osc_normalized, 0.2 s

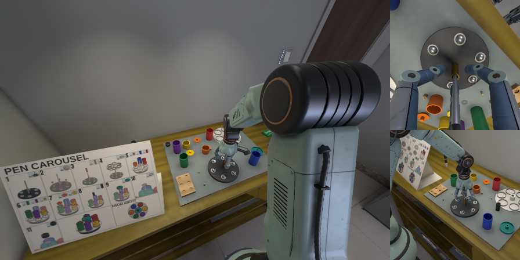R 399 -139 82, -1 0 -100, -15 99 0, 42, tips 0 -29 147, 25 15 147, -25 14 147. Base. Camera 51 177 649, 72 -30 -62, -38 -93 0

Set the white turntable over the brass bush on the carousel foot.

[0.000, 0.000, 0.122, 0.000, 0.000, 0.000, 0.40, 0.000, 0.000, 0.000, 0.000, 0.000, 0.000, 0.000, 0.000, 0.000, 0.000, 0.000, 0.000]
